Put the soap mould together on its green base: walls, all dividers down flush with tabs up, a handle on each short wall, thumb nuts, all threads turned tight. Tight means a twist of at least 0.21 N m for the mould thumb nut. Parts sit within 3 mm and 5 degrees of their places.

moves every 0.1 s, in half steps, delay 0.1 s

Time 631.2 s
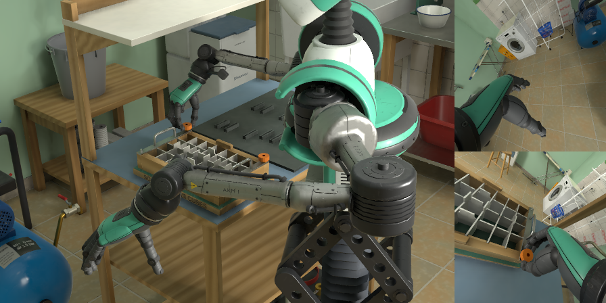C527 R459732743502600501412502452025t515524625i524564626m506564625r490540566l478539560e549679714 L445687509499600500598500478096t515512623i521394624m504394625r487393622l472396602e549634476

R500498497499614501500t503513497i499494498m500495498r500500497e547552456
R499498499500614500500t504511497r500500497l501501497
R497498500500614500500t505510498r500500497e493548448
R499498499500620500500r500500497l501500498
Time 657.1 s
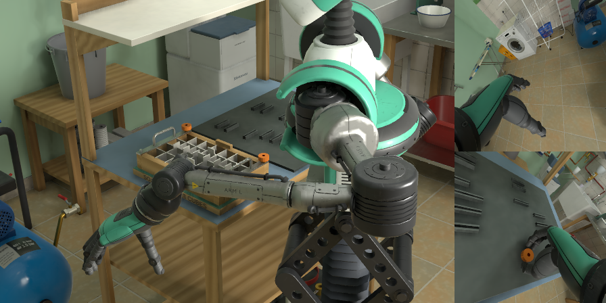C527 R571748762501600500474500597035t515522624i524572625m506572625r490540566l478539560e607692661 L446686509499600500598501478096t515512623i521394624m504394625r487393622l472396602e549634476

Ri500496500m500495500
Rt500503500i500496500m500495500
Ri500496500m500495500
Rt500498500i500496500m500501500
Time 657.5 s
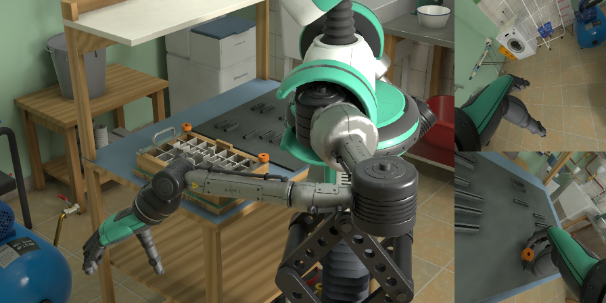C527 R571748762501600500474500597026t515525624i524566625m506566625r490540566l478539560e607692661 L446686509499600500598501478096t515512623i521394624m504394625r487393622l472396602e549634476

Rt501500500i499500500m500499499
Rt501506499i499500500m500497499r500500499l501500499
Rt501510499i499498500m500495499r500500497l501501497
Rt500507499i500498499m500497499
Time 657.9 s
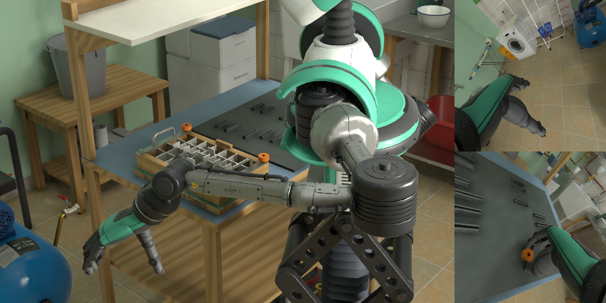C527 R571748762501600500474500597025t515525624i523566625m506565625r490540565l479539559e607692661 L446686509499600500598501478096t515512623i521394624m504394625r487393622l472396602e549634476

R500492500t500507499i500497499m500496499r500500497l501500497
R500478500r500500497l500500498
R500466500t500508498i500496499m500495498r500500497l500500498
R500462500m499494498r500500497l500501498
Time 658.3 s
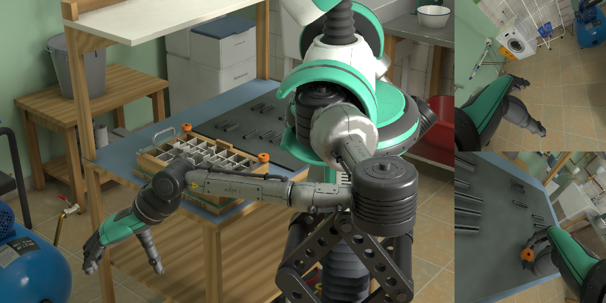C527 R571745762501600500474500597024t515526624i524565625m507565625r490540561l479539555e607691661 L446686509499600500598501478096t515512623i521394624m504394625r487393622l472396602e549634476

R499470499t500509498r500500497l500501498
Ri499496499l500501498
Rr500501498l500501498
hold
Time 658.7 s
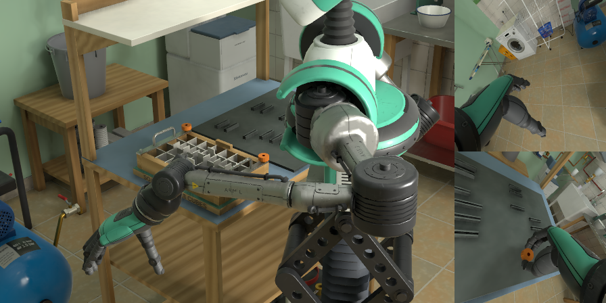C527 R571740762501600500474500597023t515526624i524565625m506564625r490540558l478541553e609690661 L446686509499600500598501478096t515512623i521394624m504394625r487393622l472396602e549634476

Rt500510498i499495499r499501499l500501499
R500488500r499501499
R500466500
R497444500t500511497m500494498r500502499
R494432497500496500500
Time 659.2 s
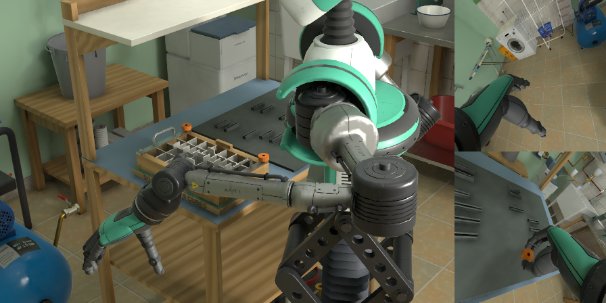C527 R571736762501600500475500597023t515526624i523565625m506564625r490542556l478542551e609690661 L446686509499600500598501478096t515512623i521394624m504394625r487393622l472396602e549634476

R482436493500490500500
R465452487499484499500
R446468483499476499500
R432482478500470500500t499511498
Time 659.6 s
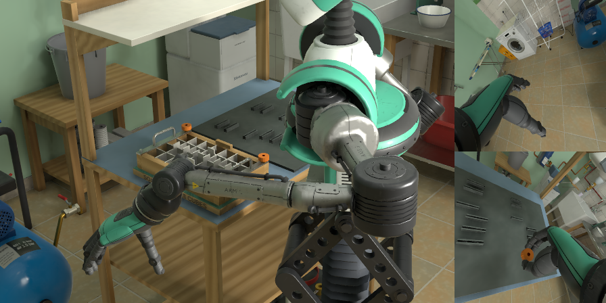C527 R566724761502600500467500594023t515527624i523565625m506564625r490543556l478542551e612687663 L446686509499600500598501478096t515512623i521394624m504394625r487393622l472396602e549634476

R422488473500466500500
R416490471499462501500
R414488471499460501500
R412488469500460500500
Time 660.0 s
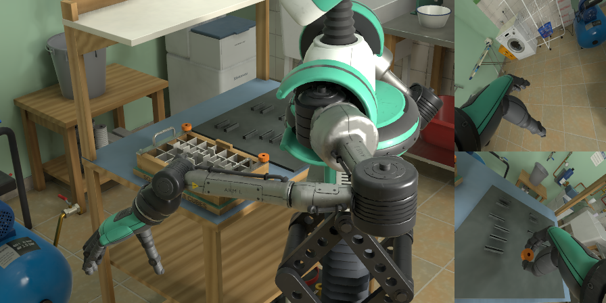C527 R550722755502600500444501583023t514526624i523565625m506564625r490543556l478542551e612686668 L446686509499600500598501478096t515512623i521394624m504394625r487393622l472396602e549634476

R411488468500460500500
R412488469499460501500
R412490469499462501500e486492554
R412490469499462501500
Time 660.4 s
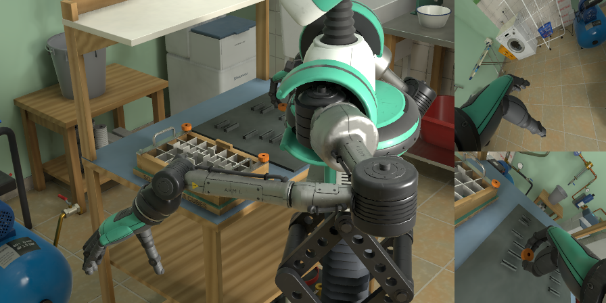C527 R531719749502600500423501564023t514526624i523565625m506564625r490543556l478542551e610685676 L446686509499600500598501478096t515512623i521394624m504394625r487393622l472396602e549634476

R412490469500460500500
R411490471499460501500
R411492471499460501500
R412492469500462503500
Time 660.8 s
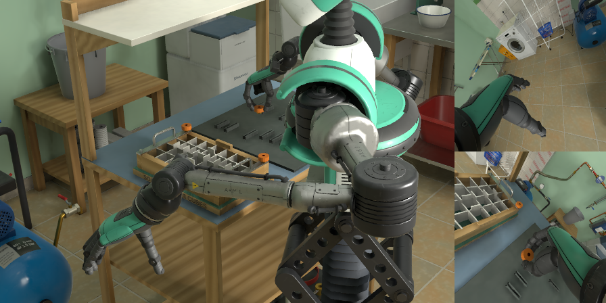C527 R513718742502600500408502539023t514526624i523565625m506564625r490543556l478542551e605683689 L446686509499600500598501478096t515512623i521394624m504394625r487393622l472396602e549634476

R414494471501462501500
R414496471500460500500
R412496469499460501500
R411496468499460501500
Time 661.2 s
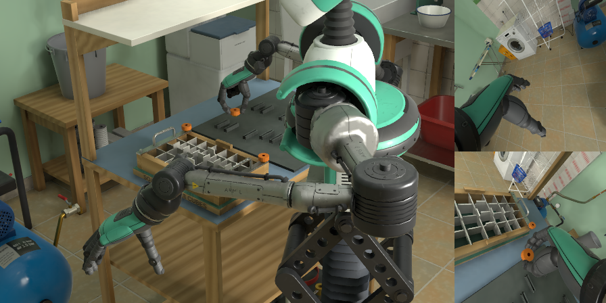C527 R494717736502600500401502512023t514526624i523565625m506564625r490543556l478542551e595681702 L446686509499600500598501478096t515512623i521394624m504394625r487393622l472396602e549634476

R411496468500462503500
R411496471500462503500
R412498469499462501500
R411500471499460501500
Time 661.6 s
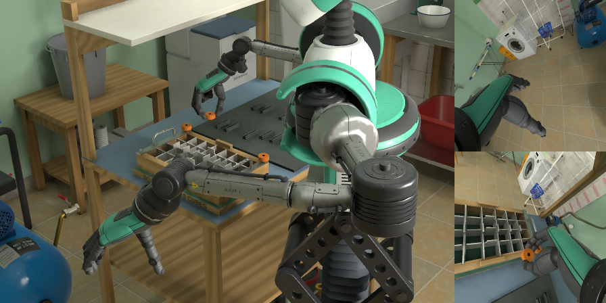C527 R476717730502600501401502484023t514526624i523565625m506564625r490543556l478542551e581676714 L446686509499600499598501478096t515512623i521394624m504394625r487393622l472396602e549634476

R411500471500460503500t501511497
R411502471500462503500e397514499
R411502468500462503500e391522485
R409502466500460503500e383518476
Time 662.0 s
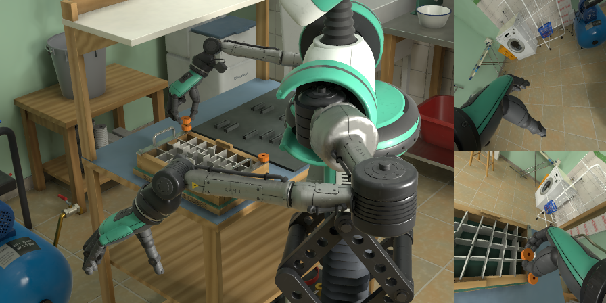C527 R458718724502600501410502457023t514527624i523565625m506564625r490543556l478542551e561674718 L446686509499600499598501478096t515512623i521394624m504394625r487393622l472396602e549634476

R408502468500460503500
R408502468499460501500
R415502469500462500500
R422500473501466501500
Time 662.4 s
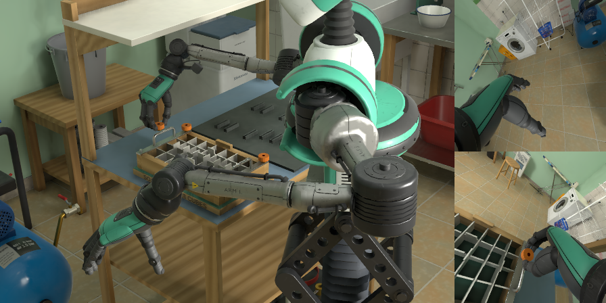C527 R439718717502600500426502433023t514527624i523565625m506564625r490543556l478542551e536676712 L446686509499600499598501478096t515512623i521394624m504394625r487393622l472396602e549634476

R433510476501472501500
R446526480500478503500
R465540487501484501500
R483544494
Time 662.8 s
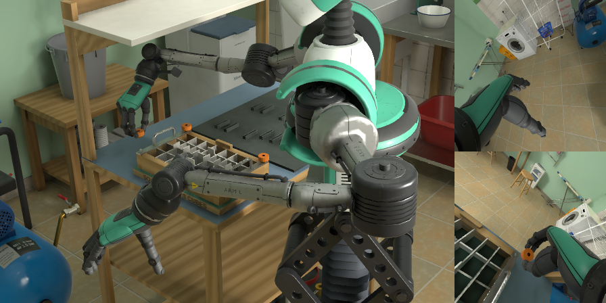C527 R426722712502600500441501420023t514527624i523565625m506564625r490543556l478542551e515669703 L446686509499600499598501478096t515512623i521394624m504394625r487393622l472396602e549634476

R496536499
R499518501
R500504503
hold
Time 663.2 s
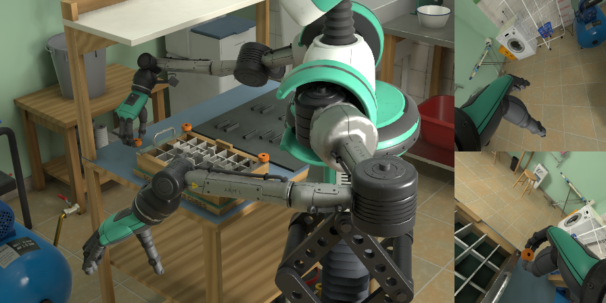C527 R425728712502600501442502418023t514527624i523565625m506564625r490543556l478542551e509666699 L446686509499600500598501478096t515512623i521394624m504394625r487393622l472396602e549634476

hold
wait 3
R503500497
R506500494
R508500494
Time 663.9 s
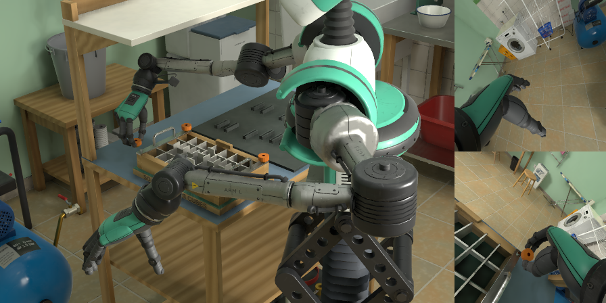C527 R425728712501600501442502418023t514527624i523565625m506564625r490543556l478542551e510667699 L446686509499600500598501478096t515512623i521394624m504394625r487393622l472396602e549634476

R510498493
R510498493
R511500491
R510502493499500501500
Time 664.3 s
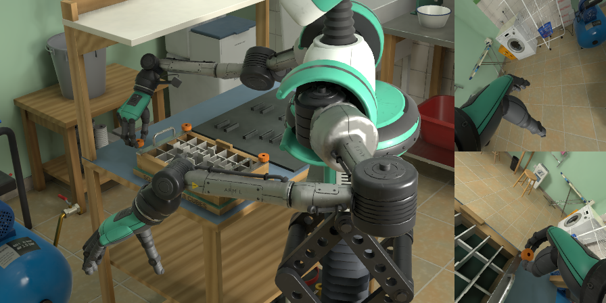C527 R427728711501600502442502419023t514527624i523565625m506564625r490543556l478542551e513670701 L446686509499600500598501478096t515512623i521394624m504394625r487393622l472396602e549634476

R506504494
R501506499
R500506500
R499506501
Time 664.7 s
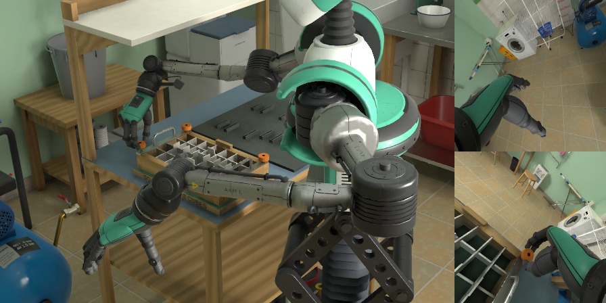C527 R428729710501600501442501419023t514527624i523565625m506564625r490543556l478542551e516672702 L446686509499600500598501478096t515512623i521394624m504394625r487393622l472396602e549634476

R500506500
R500506500
hold
R500504500
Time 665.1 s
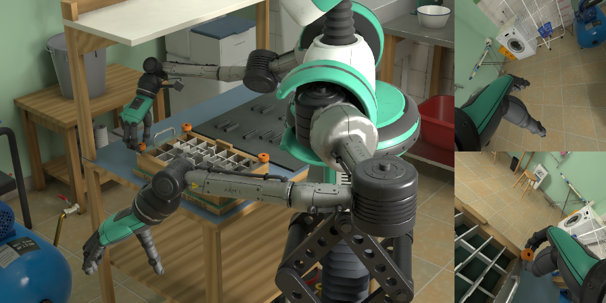C527 R428731710501600501442501419023t514527624i523565625m506564625r490543556l478542551e515672701 L446686509499600500598501478096t515512623i521394624m504394625r487393622l472396602e549634476

hold
R500502500
R500504500
R500506500
R500500500
hold
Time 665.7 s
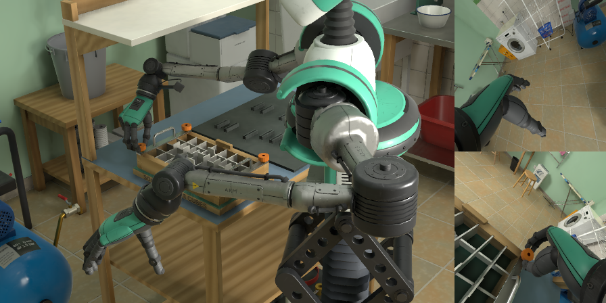C527 R428731710500600501442501419023t514526624i523565625m506564625r490543556l478542551e515672701 L446686509499600500598501478096t515512623i521394624m504394625r487393622l472396602e549634476

hold
hold
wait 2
R499500501501540499500
R497500503501578499500
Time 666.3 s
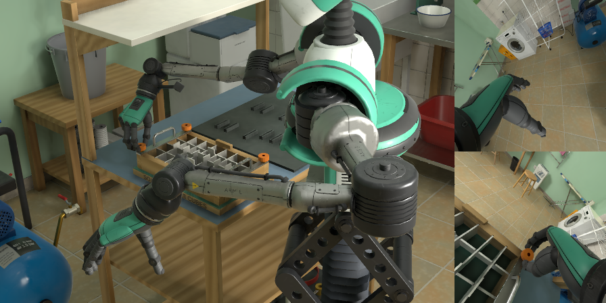C527 R428731710501600501442501419023t514526624i523565625m506564625r490543556l478542551e515672701 L446686509499600500598501478096t515512623i521394624m504394625r487393622l472396602e549634476

R500500500500600500500e588566508
R500500503500610500500e569570479
R500502503500618500500
R500502503501620501500e530550459
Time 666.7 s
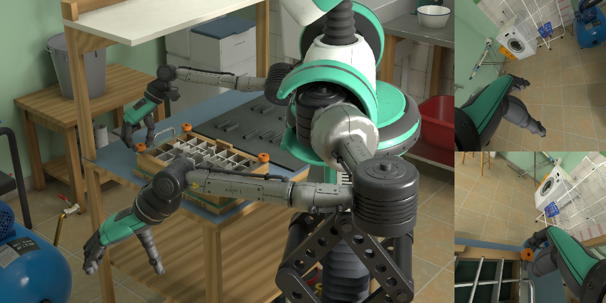C527 R428731710502600501405502470023t514526624i523565625m506564625r490543556l478542551e530685702 L446686509499600500598501478096t515512623i521394624m504394625r487393622l472396602e549634476

R500502503503620500500
R500502503503622500500
R500502503501624499500
R500500503501624499500
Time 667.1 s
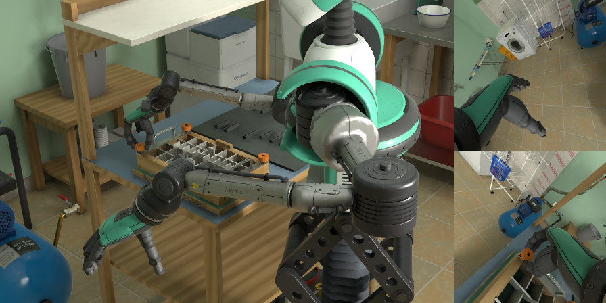C527 R428731710502600500415501552023t514526624i523564625m506564625r490543556l478542551e532693692 L446686509499600500598501478096t515512623i521394624m504394625r487393622l472396602e549634476

R500502500503624497500t500507499i500498500m500496499e414480434
R500502500503624497500t500502500i501500500m500499500e404452449
R501500501503588497500t501500500i500501500m500501500
R501500501503498497500t501499500i500502500m500502500
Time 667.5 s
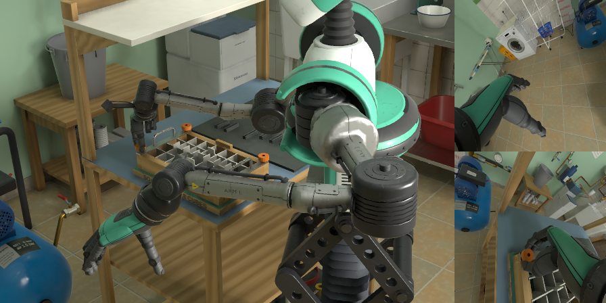C527 R428730710501600500486500599024t513525624i524564625m506563625r490543556l478542551e516690679 L446687509499600500598501478096t515512623i521394624m504394625r487393622l472396602e549634476

R501502501501418499500t501499500i499503500m500502500
R501500501500382500500t501499500i500503500m500503500
R501498501500374500500m500502500
R500498500500374500500
